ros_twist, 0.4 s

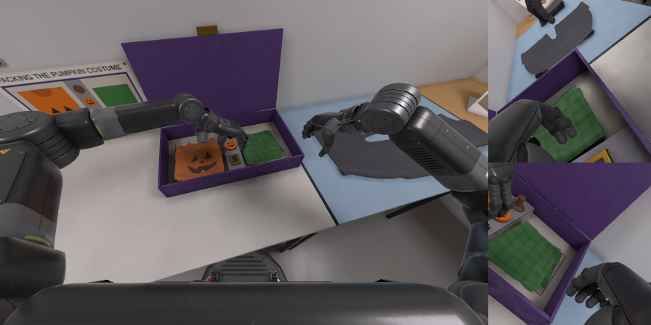R 437 -224 990, 0 0 -100, 94 34 0, 68, tips 15 6 124, 21 88 125, 4 88 126, -13 89 122, -28 91 109. L 489 40 910, 1 -4 -100, -28 96 -4, 52, tips 15 -13 125, 24 -80 125, 7 -81 125, -10 -40 66, -21 -39 60. Base. Head 0 52. Camera 86 -1 1375, 58 0 -81, 0 -100 0

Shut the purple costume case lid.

right_twist: {linear: {x: 0.000, y: 0.000, z: 0.000}, angular: {x: 0.00, y: 0.00, z: 0.00}}
right_gripper: {position: 0.068}
right_thumb: {thumb_x: 0.000, thumb_y: 0.000, thumb_z: 0.000}
right_index: {index_x: 0.000, index_y: 0.000, index_z: 0.000}
right_middle: {middle_x: 0.000, middle_y: 0.000, middle_z: 0.000}
right_ring: {ring_x: 0.000, ring_y: 0.000, ring_z: 0.000}
right_little: {little_x: 0.000, little_y: 0.000, little_z: 0.000}
left_twist: {linear: {x: -0.020, y: 0.047, z: 0.119}, angular: {x: -0.17, y: -0.06, z: 0.09}}
left_gripper: {position: 0.057}
left_thumb: {thumb_x: 0.000, thumb_y: 0.003, thumb_z: 0.000}
left_index: {index_x: 0.000, index_y: -0.003, index_z: 0.000}
left_middle: {middle_x: -0.001, middle_y: -0.004, middle_z: 0.000}
left_ring: {ring_x: 0.000, ring_y: 0.000, ring_z: 0.000}
left_little: {little_x: 0.000, little_y: 0.000, little_z: 0.000}
cmd_vel: {linear: {x: 0.000, y: 0.000}, angular: {z: 0.000}}
head: {pan: 0.00, tilt: 0.00}
